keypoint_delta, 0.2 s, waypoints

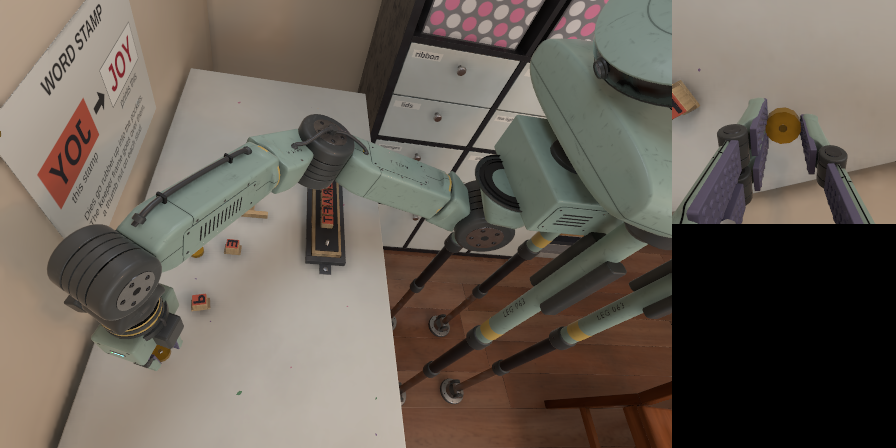R -155 585 162, -1 100 0, -26 -1 -96, 25. Base. Camera 658, 15 80 58, 98 -18 0

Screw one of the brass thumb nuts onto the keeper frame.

R576490569490500490513500508 B500500500
